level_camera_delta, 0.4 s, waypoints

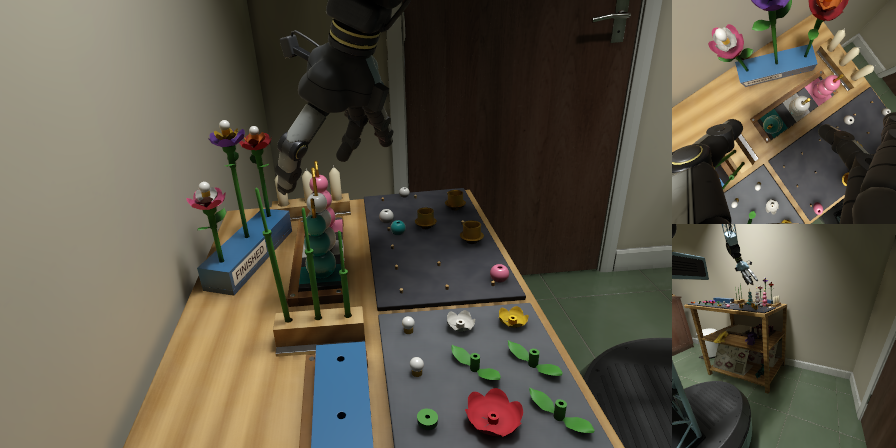R -47 250 688, -32 91 25, 62 0 79, 104, tips 0 -69 176, 30 124 157, 0 58 178, -30 125 157. Base. Camera 1252, -4 46 89, 100 10 0

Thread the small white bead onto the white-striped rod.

R518521528499502499470t500514500i500500500m500481500r500500500
